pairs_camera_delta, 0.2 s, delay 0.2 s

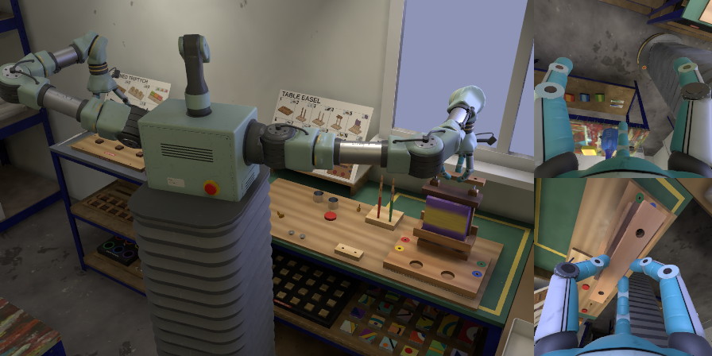R 566 -8 1574, 4 87 49, -54 43 -72, 29, tips 0 -29 147, 15 10 145, -17 10 145. L -541 -215 1778, 3 87 50, 98 -11 13, 142, tips 0 82 147, 71 -41 147, -71 -41 147. Base. Camera 1131, -3 -86 -50

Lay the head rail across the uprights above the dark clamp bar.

R: position x=+0 y=+3 z=+2 rotation rx=+0.1 ry=+0.0 rz=+0.0 grip=-15 thumb thumb_x=+0 thumb_y=+9 thumb_z=-2 index index_x=+0 index_y=-6 index_z=-1 middle middle_x=-1 middle_y=-5 middle_z=+0 | L: rotation rx=+0.0 ry=+0.0 rz=-0.1 | base forward=+0 left=+0 turn_left=+0.0
